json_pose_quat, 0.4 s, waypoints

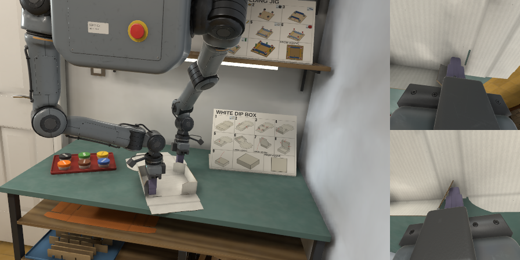R 473 -86 20, -19 2 -98, 89 42 -17, 0. L 240 -23 14, 0 0 -100, -91 -41 0, 0. Base. Camera -789 -279 603, 95 10 -30, 13 -99 8
{"right": {"position": [0.473, -0.086, 0.020], "rotation": [0.087, -0.536, -0.839, 0.043], "gripper": 0.000}, "left": {"position": [0.240, -0.023, 0.014], "rotation": [0.001, 0.841, -0.542, 0.000], "gripper": 0.000}, "base": [0.000, 0.000, 0.000]}

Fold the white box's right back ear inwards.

{"right": {"position": [0.427, -0.092, 0.021], "rotation": [0.035, -0.540, -0.840, 0.046]}, "left": {"position": [0.239, -0.022, 0.009], "rotation": [-0.001, 0.841, -0.542, 0.000], "gripper": 0.001}}
